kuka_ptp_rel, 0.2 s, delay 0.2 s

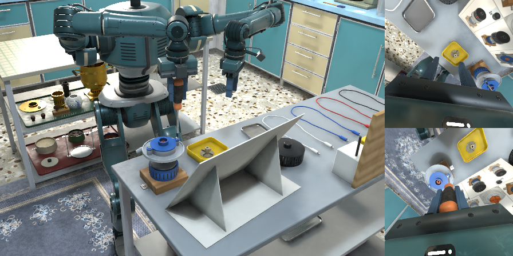R joints 118 12 -103 83 -62 88 73, 455 -2 300, 0 0 -100, 9 100 0, 29. L joints 116 56 -104 117 -73 90 -76, 391 224 252, 0 -1 -100, 70 -72 1, 47. Torso joints 396. Base. Camera 1437 -393 822, -78 35 -51, 40 92 2

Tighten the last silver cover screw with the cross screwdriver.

R: PTP_REL {A1 -2.26, A2 0.59, A3 2.96, A4 0.20, A5 -2.53, A6 2.00, A7 -23.77}
R: GRIP(0.0)
